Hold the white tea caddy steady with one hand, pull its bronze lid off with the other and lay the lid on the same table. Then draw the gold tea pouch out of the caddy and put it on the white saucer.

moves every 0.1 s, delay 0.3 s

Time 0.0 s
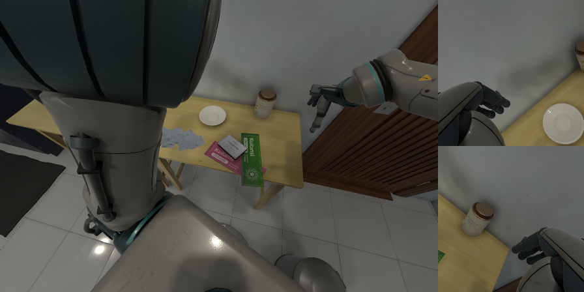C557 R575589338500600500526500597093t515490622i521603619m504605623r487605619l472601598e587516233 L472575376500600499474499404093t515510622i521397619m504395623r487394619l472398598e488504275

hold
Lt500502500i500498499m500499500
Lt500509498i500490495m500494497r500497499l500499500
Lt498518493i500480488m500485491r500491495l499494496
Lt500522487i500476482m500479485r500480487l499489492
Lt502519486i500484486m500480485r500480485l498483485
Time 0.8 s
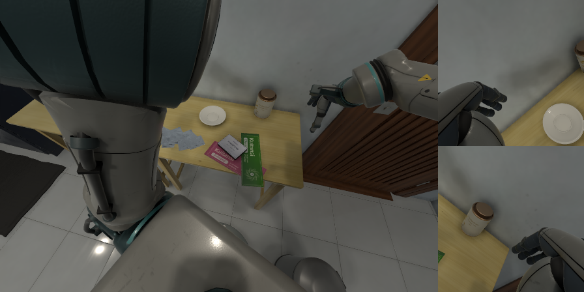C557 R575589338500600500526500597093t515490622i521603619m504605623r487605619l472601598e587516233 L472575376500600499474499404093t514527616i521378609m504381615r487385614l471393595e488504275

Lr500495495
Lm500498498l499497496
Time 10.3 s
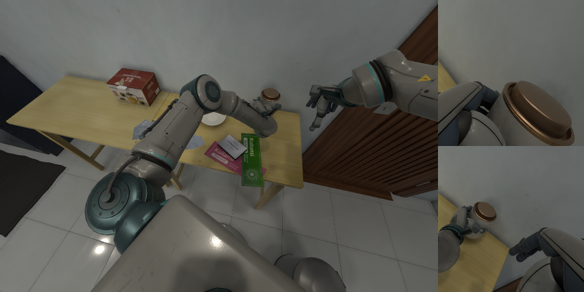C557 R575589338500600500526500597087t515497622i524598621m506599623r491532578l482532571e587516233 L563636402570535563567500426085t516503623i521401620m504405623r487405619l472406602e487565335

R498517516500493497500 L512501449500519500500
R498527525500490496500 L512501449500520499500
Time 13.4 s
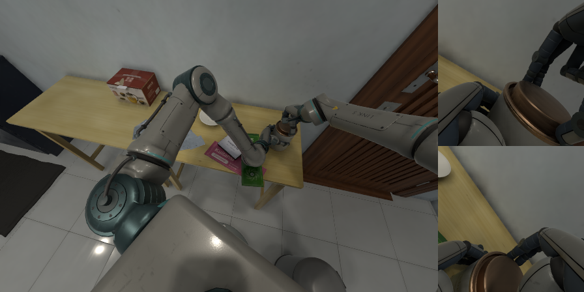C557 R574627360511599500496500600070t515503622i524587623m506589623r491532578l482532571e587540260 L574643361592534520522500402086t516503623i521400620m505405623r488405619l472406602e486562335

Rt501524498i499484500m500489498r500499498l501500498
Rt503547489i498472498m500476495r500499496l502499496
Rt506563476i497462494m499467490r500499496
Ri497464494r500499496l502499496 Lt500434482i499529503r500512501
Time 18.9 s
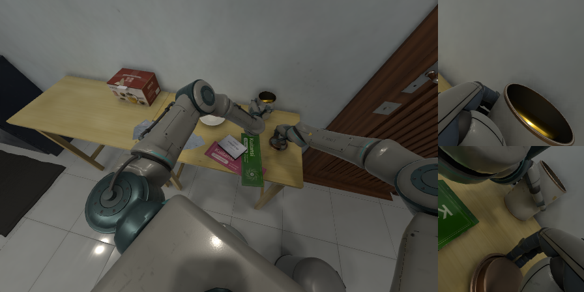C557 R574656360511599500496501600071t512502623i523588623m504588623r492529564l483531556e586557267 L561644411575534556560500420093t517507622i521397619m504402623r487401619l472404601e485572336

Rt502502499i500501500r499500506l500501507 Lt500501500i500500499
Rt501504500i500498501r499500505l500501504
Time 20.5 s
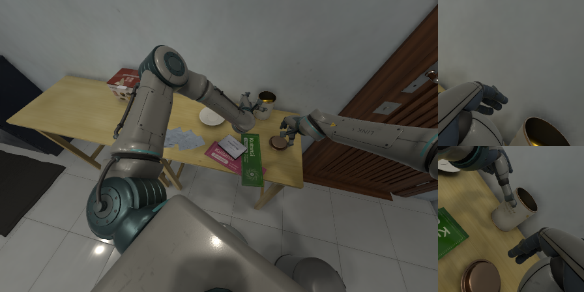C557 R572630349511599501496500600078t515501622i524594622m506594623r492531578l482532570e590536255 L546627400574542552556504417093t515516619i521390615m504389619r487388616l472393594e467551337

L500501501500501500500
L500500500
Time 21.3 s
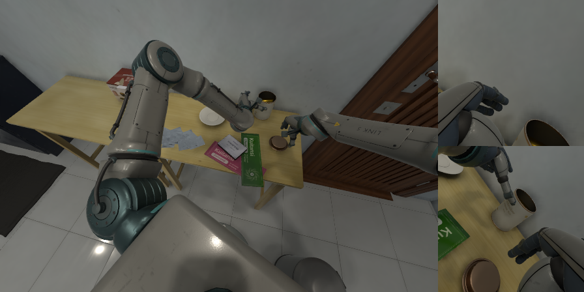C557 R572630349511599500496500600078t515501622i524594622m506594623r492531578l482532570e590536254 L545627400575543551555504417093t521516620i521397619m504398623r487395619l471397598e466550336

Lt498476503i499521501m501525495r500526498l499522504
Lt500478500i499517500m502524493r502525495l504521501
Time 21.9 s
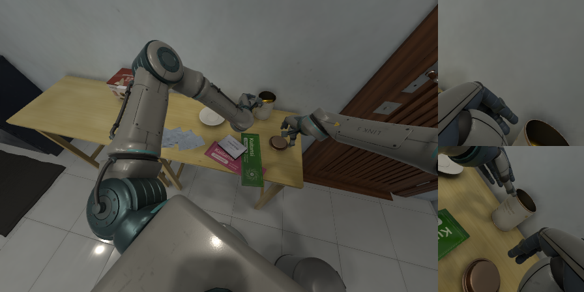C557 R572630349511599500496500600078t515501622i524594622m506594623r492531578l482532570e590536254 L545627400575543551555504417026t520478624i521432623m505442617r487444618l471437607e466550336

Lm500515483r503516485l507517490
Lm500512482r501511487l505513491
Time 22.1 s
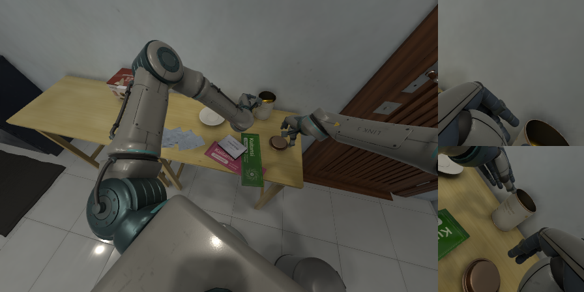C557 R572630349511599500496500600078t515501622i524594622m506594623r492531578l482532570e590536254 L545627400575543551555504417013t520473623i521433623m505456608r489458611l475448604e466550337

L500499500m500507485r501506490l504508492
L501496501499502504500m500503488r500503492l504505493
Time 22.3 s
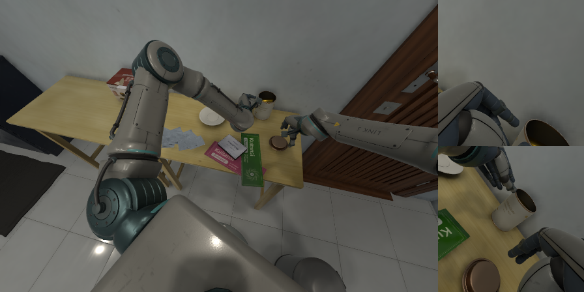C557 R572630349511599500496500600078t515501622i524594622m506594623r492531578l482532570e590536254 L545627400575543551555504417008t521472622i521433623m505466598r491470602l479459599e466550337

L503491503498504509500m500500491r500501492l503503494
L504487504497506513500m500499492r500501493l503503494
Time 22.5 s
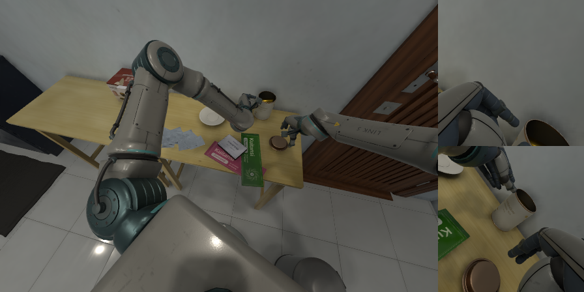C557 R572630349511599500496500600078t515501622i524594622m506594623r492531578l482532570e590536254 L545627400575543551555504417005t521472622i521433623m505472587r492475594l480466594e466550336

L506484504497507515500m500498493r500500493l503502494
L506483505497508516500r500500492l503502494
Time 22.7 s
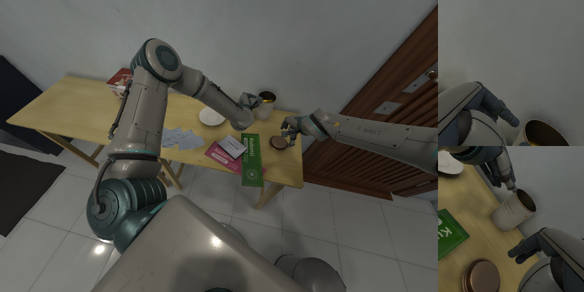C557 R572630349511599500496500600078t515501622i524594622m506594623r492531578l482532570e590536254 L546625400573548548552506415005t521473622i521433623m505473581r492476589l481468590e465548336

L506483505496509516500r500499493l503502494
L506483505496509517500r500499493l503501493
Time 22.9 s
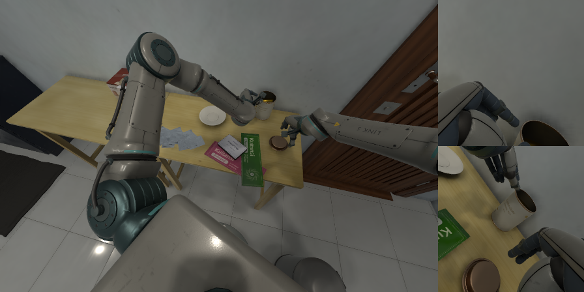C557 R572630349511599500496500600078t515501622i524594622m506594623r492531578l482532570e590536254 L547622401570557543547510412005t521473622i521433623m505472576r492477584l481470587e465543334

L506484505497508517500r499498493l502501493
L508488505497508517500r499498493l502501493
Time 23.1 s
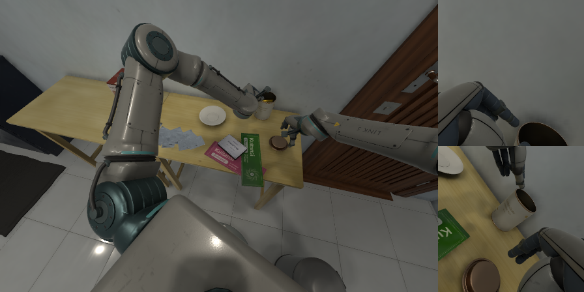C557 R572630349511599500496500600078t515501622i524594622m506594623r492531578l482532570e590536254 L548619402565566537539512409006t521473622i521433623m505471574r492477579l482471583e465539332

L509491506496508517500r499498494l502501493
L510496507496508517500l502500493
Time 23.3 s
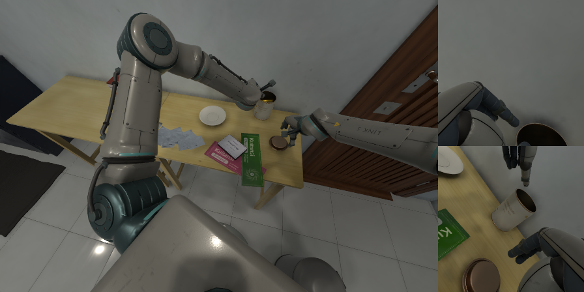C557 R572630349511599500496500600078t515501622i524594622m506594623r492531578l482532570e590536254 L549616403558575532532515406006t521473622i521433623m505471574r492476574l482472579e468535330

L511501507496508517500l502500493
L512503507496508517500l501499493
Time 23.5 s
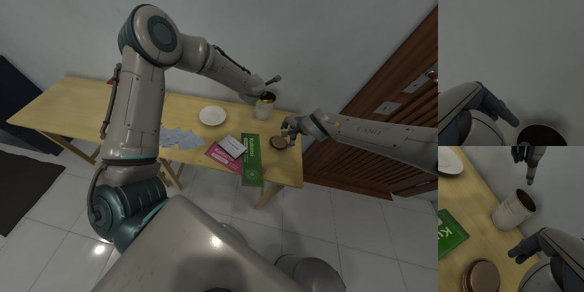C557 R572630349511599500496500600078t515501622i524594622m506594623r492531578l482532570e590536254 L551614404550582526524516404006t521473622i521433623m505471574r492474569l482472576e472532328

L512503507497509517500l501499493
L513503507497509516500l501499494
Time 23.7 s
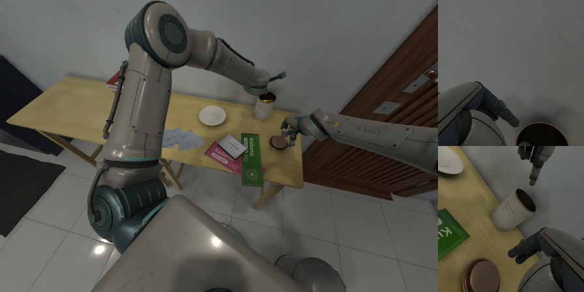C557 R572630349511599500496500600078t515501622i524594622m506594623r492531578l482532570e590536254 L553614405541589521516516403006t521473622i521433623m505471574r492474567l482472572e477532326

L513504507496508516500
L512504507496508516500
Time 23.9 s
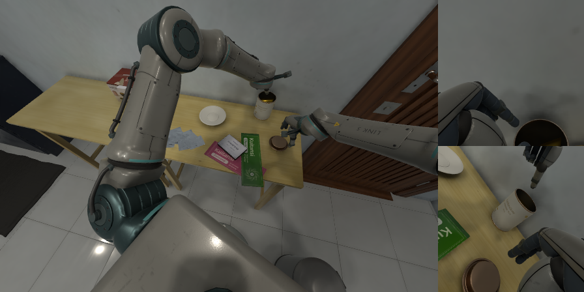C557 R572630349511599500496500600078t515501622i524594622m506594623r492531578l482532570e590535254 L555615407531594517508515401006t521473622i521433623m505471574r492474567l482472568e482534326

L512504506497509516500
L509503505498507513500
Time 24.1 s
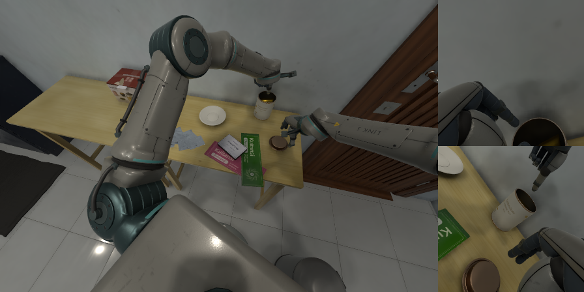C557 R572630349511599500496500600078t515501622i524594622m506594623r492531578l482532570e590535254 L557616409520597512501512401006t521473622i521433623m505471574r492474567l481472566e485538327

L507502503498505509500
L504501502499503505500
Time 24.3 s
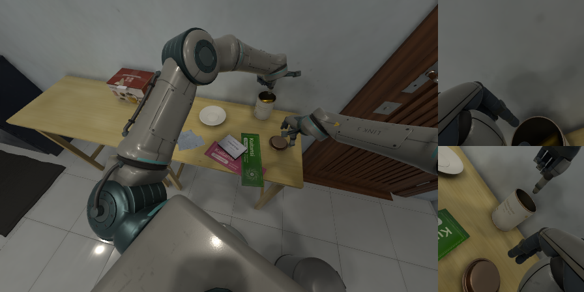C557 R572630349511599500496500600078t515501622i524594622m506594623r492531578l482532570e590535254 L559617410509599509493509401006t521473622i521433623m505471574r492474567l481471566e489543328

hold
hold
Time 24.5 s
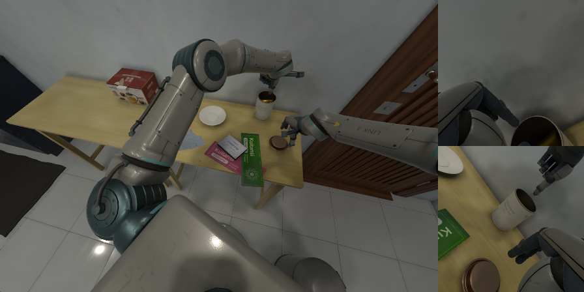C557 R572630349511599500496500600078t515501622i524594622m506594623r492531578l482532570e590535254 L561617411502600507489507401006t521473622i521433623m505471574r492474567l481471566e492546328

hold
L500510501
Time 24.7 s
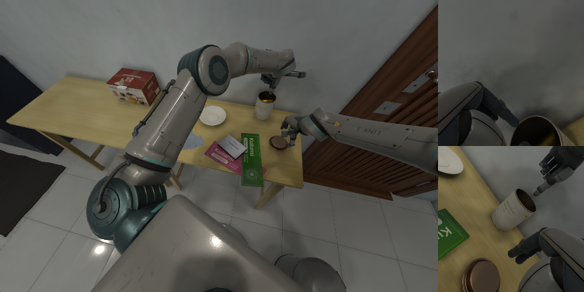C557 R572630349511599500496500600078t515501622i524594622m506594623r492531578l482532570e590536254 L561618411501600506488507401006t521473622i521433623m505471574r492474567l481471566e493547328

L501522502
L502528502
L502527502
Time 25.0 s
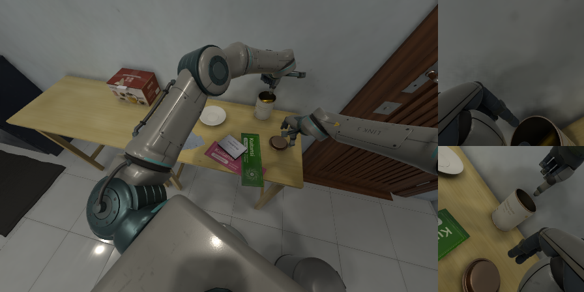C557 R572630349511599500496500600078t515501622i524594622m506594623r492531578l482532570e590536254 L561618411501600507488507401006t521473622i521433623m505471574r492474567l481471566e493548328

L501524501
L501521501
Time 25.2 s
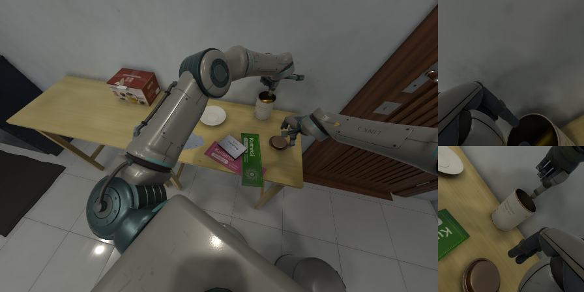C557 R572630349511599500496500600078t515501622i524594622m506594623r492531578l482532570e590536254 L561623411501600507488507401006t521473622i521433623m505471574r492474567l481471566e495552329

L501519502
L500517502
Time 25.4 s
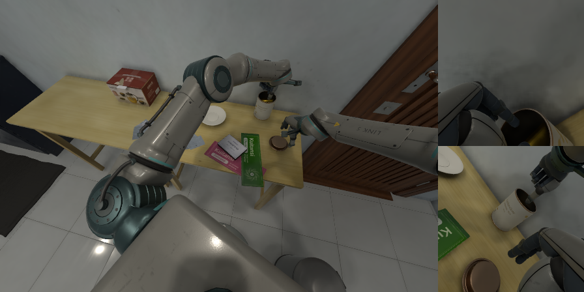C557 R572630349511599500496500600078t515501622i524594622m506594623r492531578l482532570e590535254 L561629411501600506488507401006t521473622i521433623m505471574r492474567l481471566e496555329

L500510501
Lt500499500
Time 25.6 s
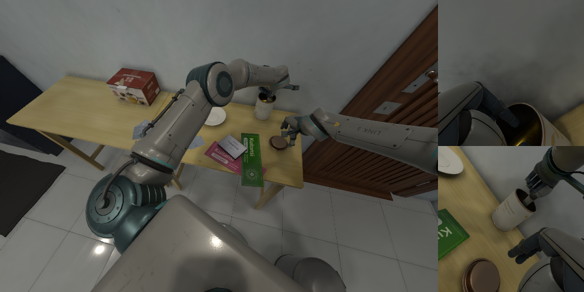C557 R572630349511599500496500600078t515501622i524594622m506594623r492531578l482532570e590535254 L562633412501600507488507401006t521473622i521433623m505471574r492474567l481471566e497558329

hold
Lt501499500
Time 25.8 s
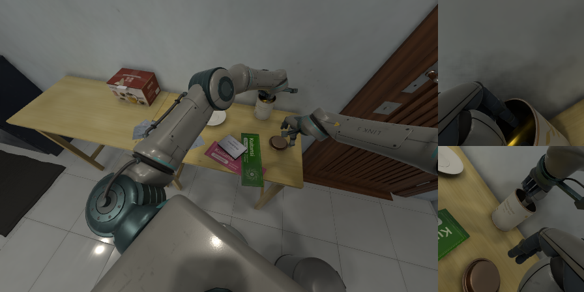C557 R572630349511599500496500600078t515501622i524594622m506594623r492531578l482532570e590536254 L562637412501600507488507401005t521472622i521433623m505471574r492474567l481471566e497560329

hold
Lt500501500
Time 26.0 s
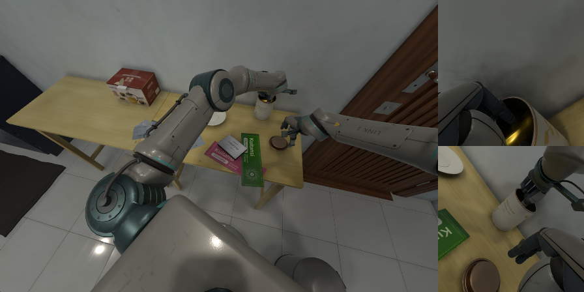C557 R572630349511599500496500600078t515501622i524594622m506594623r492531578l482532570e590536254 L562637412501600507488507401005t521472622i521433623m505471574r492474567l481471566e497560329

Lt499489500i500510498
L500500500t501478495i500519495
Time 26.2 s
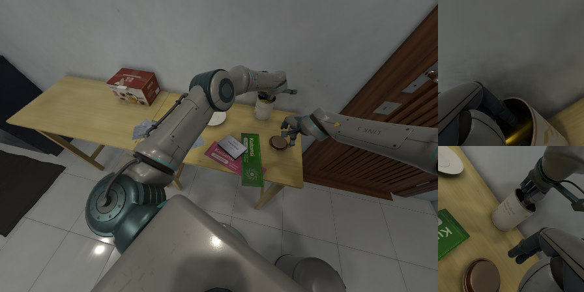C557 R572630349511599500496500600078t515501622i524594622m506594623r492531578l482532570e590536254 L562637412501600507488507401004t521471622i521433623m505471574r492474567l481471566e497560329

hold
Li499513495
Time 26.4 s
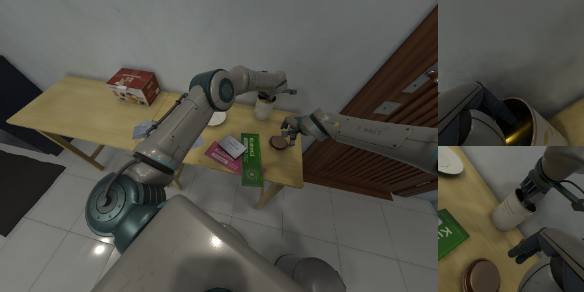C557 R572630349511599500496500600078t515501622i524594622m506594623r492531578l482532570e590536254 L562637412501600507488507401004t521471622i521434623m505471574r492474567l481471566e497560329

hold
hold
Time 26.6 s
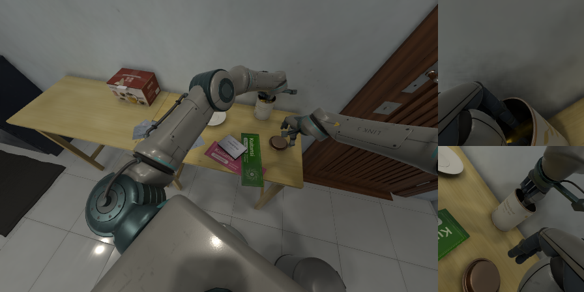C557 R572630349511599500496500600078t515501622i524594622m506594623r492531578l482532570e590536254 L562637412501600507488507401000t521460621i522444621m505471574r492474567l481471566e497560329

hold
hold
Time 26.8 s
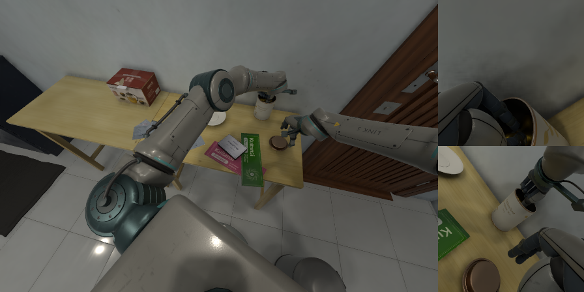C557 R572630349511599500496500600078t515501622i524594622m506594623r492531578l482532570e590536254 L562637412501600507488507401000t521459621i522443621m505471574r492474567l481471566e497560329

hold
hold
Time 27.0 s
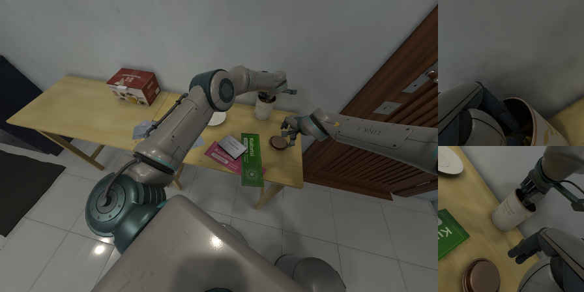C557 R572630349511599500496500600078t515501622i524594622m506594623r492531578l482532570e590536254 L562637412501600507488507401000t519460621i521444621m505471574r492474567l481471566e497560329

hold
L499488500
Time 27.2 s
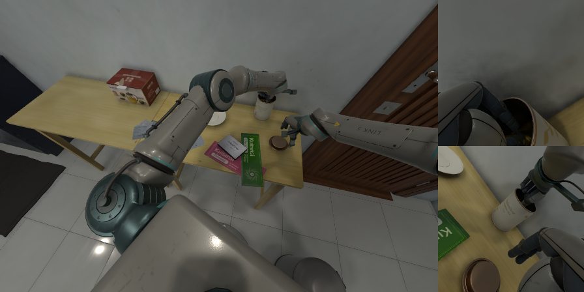C557 R572630349511599500496500600078t515501622i524594622m506594623r492531578l482532570e590536254 L562637412501600507488507401000t519459621i521443621m505471574r492474567l481471566e497560329

L499476499
L498466499
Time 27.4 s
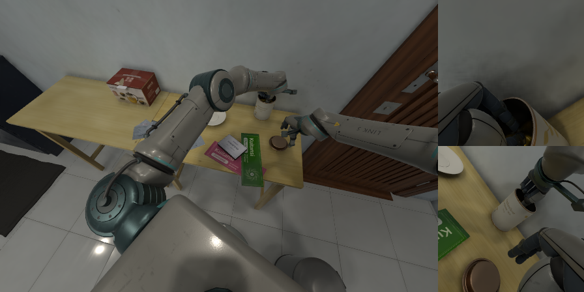C557 R572630349511599500496500600078t515501622i524594622m506594623r492531578l482532570e590536254 L562637412501600507488507401000t520459621i521443621m505471574r492474567l481471566e497560329

L497461498
L498454499
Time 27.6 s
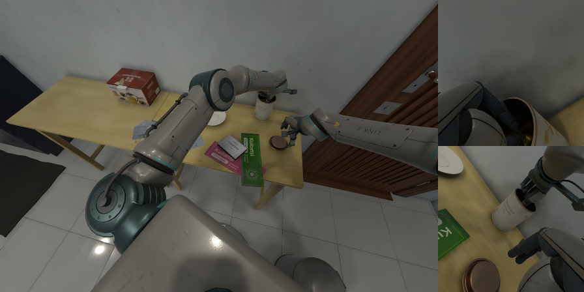C557 R572630348511599500496500600078t515501622i524594622m506594623r492531578l482532570e590535254 L562634412501600507488507401000t521459621i521443621m505471574r492474567l481471566e496557329

L499449499
L499445499
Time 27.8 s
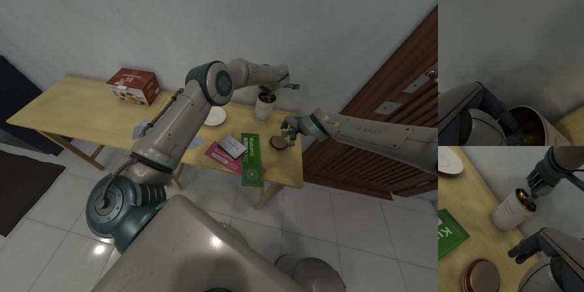C557 R572630349511599500496500600078t515501622i524594622m506594623r492531578l482532570e590536254 L561626412501600507488507401000t522460621i521444621m505471574r492474567l481471566e494551329

L495448499
L477466496e479470494
